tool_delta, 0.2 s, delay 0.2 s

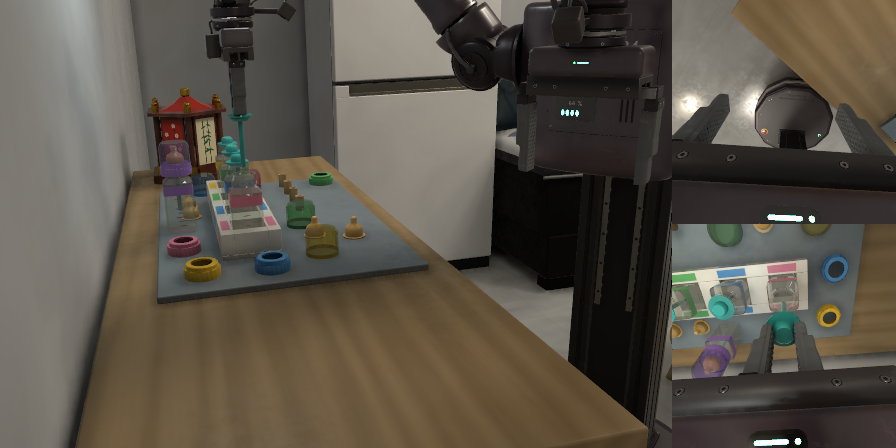R -161 127 1061, 0 100 0, 24 0 -97, 21. L 254 154 670, 0 100 0, -77 0 63, 110. Base. Camera 384, -1 30 95, 100 3 0

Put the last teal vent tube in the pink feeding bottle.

R500498518500500500494 L500500500500500500500 B500500500
